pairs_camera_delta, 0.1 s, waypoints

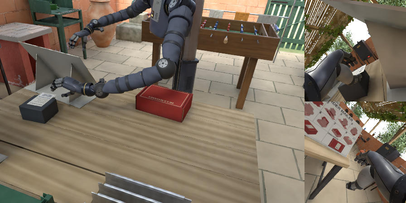R -515 -372 1541, -30 94 17, -51 0 -86, 77, tips 15 1 124, 21 93 126, 4 93 125, -13 93 122, -27 93 108. L -449 -51 1075, -81 43 39, 57 74 35, 34, tips 15 -22 124, 21 -71 125, 4 -71 125, -13 -71 121, -27 -74 109. Base. Camera 1422, 5 -85 -52

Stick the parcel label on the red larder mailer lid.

R: position x=+0 y=+1 z=+1 rotation rx=+0.2 ry=-0.1 rz=-0.2 grip=+1 thumb thumb_x=+0 thumb_y=+0 thumb_z=+0 index index_x=+1 index_y=+0 index_z=-1 middle middle_x=+0 middle_y=+0 middle_z=+0 ring ring_x=+0 ring_y=+0 ring_z=+0 little little_x=+0 little_y=+2 little_z=-1 | L: position x=-21 y=+16 z=+10 rotation rx=+1.4 ry=-5.4 rz=+8.9 grip=+1 thumb thumb_x=+0 thumb_y=+0 thumb_z=+0 middle middle_x=+0 middle_y=+0 middle_z=+0 little little_x=+0 little_y=-1 little_z=+0 | base forward=+0 left=+0 turn_left=+0.0
